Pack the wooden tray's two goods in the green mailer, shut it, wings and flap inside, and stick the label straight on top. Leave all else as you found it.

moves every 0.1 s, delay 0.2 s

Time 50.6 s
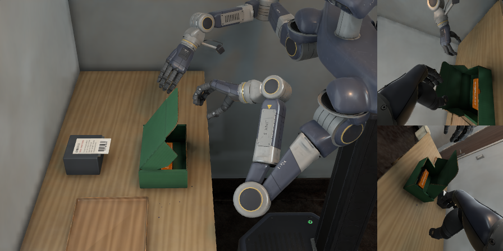C538 R479723582461592497477488403072t515503624i521590625m504590625r488591621l473592608e569680653 L514701524433574495556545430036t515479624i521428626m504428625r488427622l472425609e545723451

R454519483490501486500e449518465 L493496506514489506500
R458518478490499487500e452519459 L493496506513490506500
R464517471490496488500e453515452 L493496505513490506500
R475516463491493489500 L493495505513489506500
R487514456492490491500 L493496505513489506500
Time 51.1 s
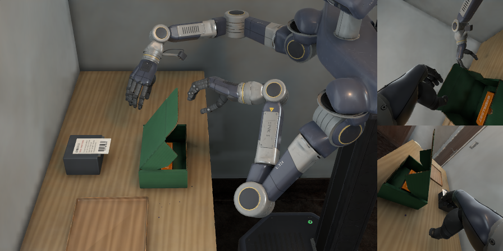C538 R458733568487597478476476406072t515503624i521590625m504590625r488591621l473592608e542689632 L509699528426568499562566457036t515479624i521428626m504428625r488427622l472425609e549730458

R496512453492488493500 L493496505513489506500
R500511453493488494500 L493496505513489506500
R503511457494489495500 L493496505512490506500
R505514464496492497500 L494496505512491505500
R507517472498496499500 L495496505511492505500
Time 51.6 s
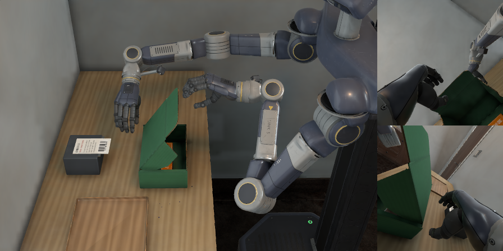C538 R456739545505594465492466406072t515503624i521590625m504590625r488591621l473592608e527694602 L504697531420561499560578484036t515479624i521428626m504428625r488427622l472425609e550734466

R508518479 L496497504508493504500
R507517484500500500500 L497498503505495502500
R507515486
R506512489
R504506494 L501499500500500501500
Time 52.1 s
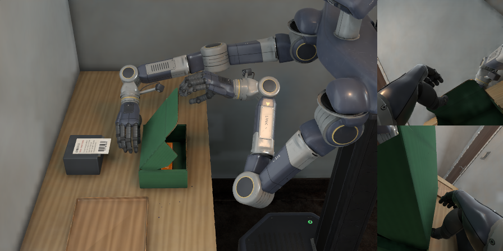C538 R460750533508593464495464407072t515503624i521590625m504590625r488591621l473592608e527699593 L502695533418557498556583501036t515479624i521428626m504428625r488427622l472425609e549735472

hold
R502499500
hold
L499501499500500501500t500495500i500506500m500505500r500505500l500505500
R503498501 L494507499500500504500
R504498501 L489512499500500506500t500495500i500506500m500505500r500505500l500505500e510506483
